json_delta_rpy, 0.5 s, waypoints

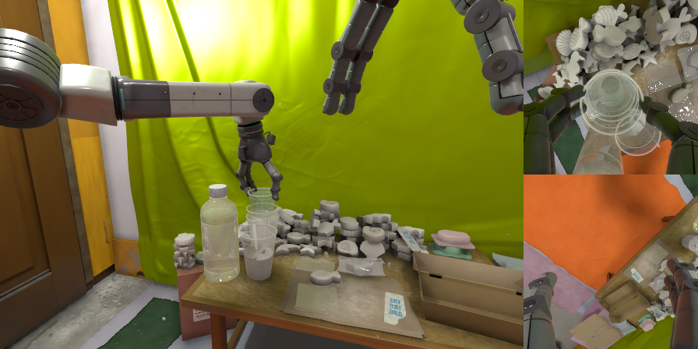R 670 101 380, 0 0 -100, 0 100 0, 126, tips 0 -75 146, 12 74 147, -12 74 147. L 766 538 173, 21 8 -97, 35 -94 0, 63, tips 0 43 146, 12 -37 146, -12 -37 146. Camera 449 -57 369, 46 86 -22, 88 -47 -2

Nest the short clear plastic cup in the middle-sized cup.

{"right": {"position": {"x": -0.1, "y": -0.1, "z": 0.2}, "rotation": {"roll": -0.1, "pitch": -0.1, "yaw": 0.0}}, "left": {"position": {"x": 0.7, "y": -0.6, "z": -25.2}, "rotation": {"roll": 0.1, "pitch": -0.1, "yaw": 0.0}, "grip": 0.38, "thumb": {"thumb_x": 0.0, "thumb_y": -3.2, "thumb_z": -0.1}, "index": {"index_x": 0.0, "index_y": 2.4, "index_z": -0.3}, "middle": {"middle_x": 0.0, "middle_y": 3.2, "middle_z": -0.4}}}
